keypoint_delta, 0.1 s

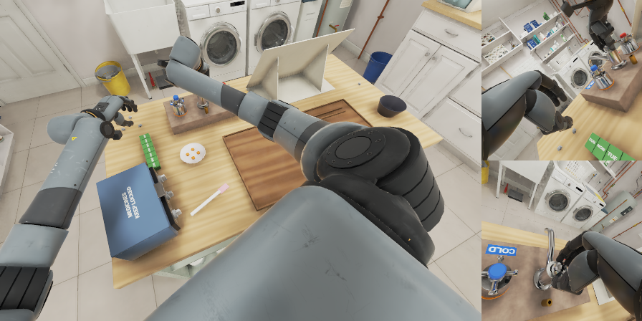R -166 495 678, -1 100 0, 13 1 99, 27, tips 17 24 124, 25 69 125, 6 67 124, -13 40 59. L -389 486 510, 4 89 46, -8 47 -88, 32, tips 17 -23 124, 26 -71 125, 6 -71 124, -15 -71 121. Base. Head -40 57. Camera 634, 0 83 55, 100 0 0

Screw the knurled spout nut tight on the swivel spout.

R501499500522501495474500504t500496500i500503500m500505500r500500505 L500500500499502496500498504t500500500i500500500m500501500r500500500 B500500500
